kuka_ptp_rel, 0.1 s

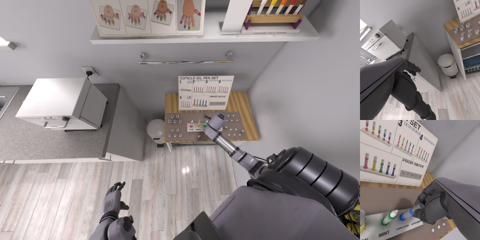R joints -18 17 100 -22 -77 87, 316 -464 142, 0 -1 -100, 23 -97 1, 8, tips 14 35 124, 21 58 126, 5 57 125, -12 43 56, -28 40 51. L joints -31 7 135 12 -68 -11, 301 259 229, 0 0 -100, -97 26 0, 96, tips 15 12 123, 26 -105 124, 5 -106 125, -16 -106 122, -40 -102 103. Torso joints 651. Base. Camera 206 -37 960, 31 -25 -92, -63 -78 0

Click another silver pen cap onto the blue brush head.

R: PTP_REL {A1 -0.14, A2 0.26, A3 0.24, A4 0.42, A5 0.13, A6 -0.14}
R: GRIP(0.0)
R: SET_thumb({thumb_x -1.5, thumb_y -10.5, thumb_z 3.5})
R: SET_index({index_x 0.5, index_y 6.2, index_z 1.6})
R: SET_middle({middle_x 0.0, middle_y 4.1, middle_z 1.2})
